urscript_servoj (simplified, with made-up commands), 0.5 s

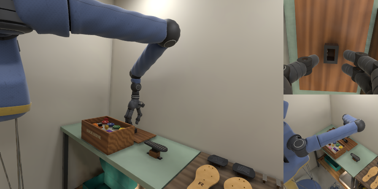R joints 97 27 -119 93 -64 5 -19, 804 -144 90, 0 0 -100, -100 10 0, 47, tips 0 -35 177, 15 34 178, -15 34 178. Torso joints 782. Base. Camera -38 -796 421, 81 57 -11, 58 -81 7
servoj([1.6958, 0.4758, -2.0745, 1.6248, -1.1221, 0.0824, -0.3347])
rq_move(176)
set_thumb([0.000, -0.035, 0.177])
set_index([0.015, 0.034, 0.178])
set_middle([-0.015, 0.034, 0.178])
set_torso([0.782])
set_base([0.000, 0.000, 0.0000])

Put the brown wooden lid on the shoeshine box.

servoj([1.6535, 0.4668, -2.0817, 1.5992, -1.0977, 0.0555, -0.3472])
set_base([0.000, 0.000, -0.0004])
